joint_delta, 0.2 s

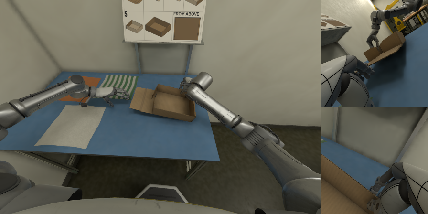R joints 41 28 -43 95 23 -66 58, 735 -84 867, 8 25 -97, 99 4 10, 0, tips 17 42 133, 25 55 134, 3 54 134, -12 54 130. L joints 33 68 -42 93 129 -43 -69, 619 311 851, 16 -38 -91, -36 84 -42, 104, tips 9 10 133, 25 -112 135, 7 -113 135, -11 -113 131. Torso joints 720. Base. Head 5 50. Camera 133 9 1414, 64 5 -77, 9 -100 0

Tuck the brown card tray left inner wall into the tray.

R496503507502510509499500t499535482i495483491m502487492r500497499 L514491486506481509520500t500500500m500500500r500500500 B500500500
